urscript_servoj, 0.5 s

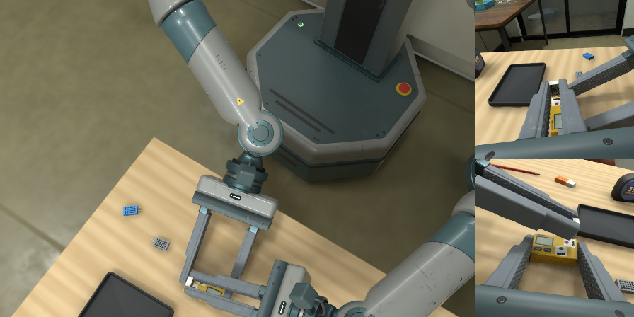R joints 97 -7 -115 73 31 -53 -81, 825 209 21, 86 27 -44, 30 -95 0, 64. L joints 77 38 -72 53 140 -61 -75, 841 205 59, 31 -88 -36, -94 -33 0, 14. Torso joints 466. Camera 915 353 846, -32 -27 -91, -63 77 0
servoj([1.6889, -0.1177, -2.0015, 1.2787, 0.5418, -0.9206, -1.4143]) # right
rq_move(127) # right
servoj([1.3486, 0.6567, -1.2508, 0.9166, 2.4503, -1.0632, -1.3159]) # left
rq_move(228) # left
set_torso([0.466])

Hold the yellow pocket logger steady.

servoj([1.6885, -0.1023, -2.0029, 1.2964, 0.5272, -0.8975, -1.4180]) # right
rq_move(147) # right
servoj([1.3411, 0.6517, -1.2481, 0.9139, 2.4483, -1.0583, -1.3215]) # left
rq_move(255) # left
